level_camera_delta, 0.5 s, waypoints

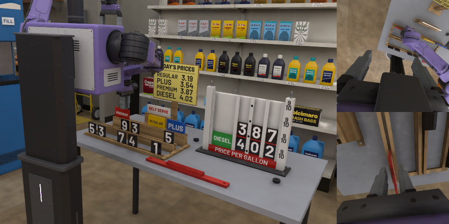R -230 420 1647, 0 100 -1, -57 -1 -82, 26. L -313 -5 1688, 0 100 0, 91 0 -42, 94. Base. Camera 558, 1 26 97, 100 -4 0

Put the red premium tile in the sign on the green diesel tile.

R502519501501500500500 L500500500
